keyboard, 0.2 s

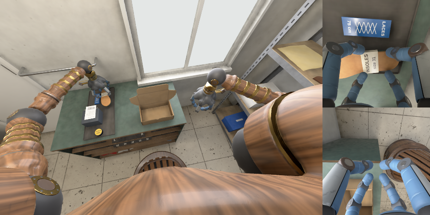R 263 670 388, 0 100 0, -52 0 -85, 28, tips 0 -24 179, 24 0 179, 0 24 179, -24 0 179. L -500 780 601, -1 100 4, -88 -3 48, 72, tips 0 43 178, 50 2 178, -2 -48 178, -44 0 177. Base. Camera 840, 0 87 50, 100 0 0

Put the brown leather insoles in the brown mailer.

L> d12 r44 s11 x15 thumb 0 -2 0 index -2 0 0 middle 0 2 0 ring 1 0 0
